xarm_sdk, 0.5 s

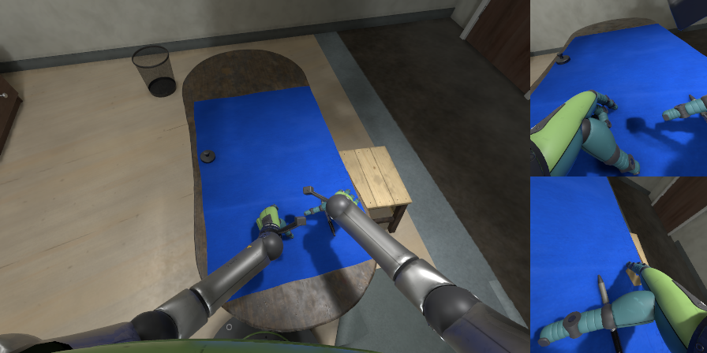R 520 -212 2, -9 5 -100, 86 -51 -10, 96, tips 86 -26 90, 26 137 104, 5 153 103, -16 138 104, -38 123 85. L 477 -38 12, 23 -41 -88, -88 -47 0, 67, tips 15 12 123, 15 -98 125, 6 -43 74, -10 -40 66, -21 -39 60. Head 3 58. Camera 119 4 857, 53 3 -85, 5 -100 0
right.set_servo_cartesian([520.2, -212.4, 1.6, -174.4, 0.2, 59.2])
right.set_gripper_position(850)
right.move_thumb(86.3, -26.3, 89.7)
right.move_index(25.7, 137.3, 104.2)
right.move_middle(4.7, 152.8, 102.6)
right.move_ring(-16.0, 137.9, 104.4)
right.move_little(-38.1, 122.8, 85.2)
left.set_servo_cartesian([476.5, -38.1, 12.3, -179.7, -27.9, -61.8])
left.set_gripper_position(597)
left.move_thumb(15.3, 11.9, 123.0)
left.move_index(15.5, -98.0, 125.3)
left.move_middle(6.0, -43.2, 74.5)
left.move_ring(-9.8, -39.7, 66.2)
left.move_little(-21.5, -38.6, 59.6)
head.move(2.9, 57.8)

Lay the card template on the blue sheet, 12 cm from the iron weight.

right.set_servo_cartesian([520.2, -212.4, 8.6, -173.9, 0.2, 59.1])
right.move_thumb(86.6, -26.1, 89.5)
right.move_index(25.4, 137.8, 103.6)
right.move_middle(4.5, 152.0, 103.5)
right.move_ring(-16.3, 136.8, 105.1)
right.move_little(-38.2, 123.5, 84.6)
left.set_servo_cartesian([476.0, -37.8, 9.9, -180.3, -27.8, -61.5])
left.set_gripper_position(588)
left.move_thumb(15.4, 11.9, 123.0)
left.move_index(14.6, -95.4, 126.2)
left.move_middle(5.9, -43.1, 74.3)
left.move_ring(-9.8, -39.8, 66.6)
left.move_little(-20.8, -38.4, 60.1)
